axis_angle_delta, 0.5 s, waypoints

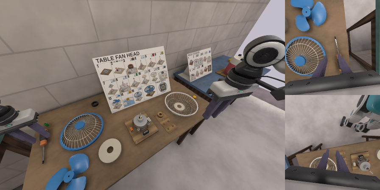R 380 -300 229, 0 0 -100, -17 98 0, 28. L 372 496 92, 0 0 -100, -48 88 0, 44. Base. Camera 153 -3 567, 73 -3 -68, -4 -100 0

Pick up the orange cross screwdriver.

right position: 0.0 0.0 0.0
left position: -0.2 3.7 -2.6; rotation: 0.12 0.01 0.99 4.2
base: 0.0 0.0 0.0
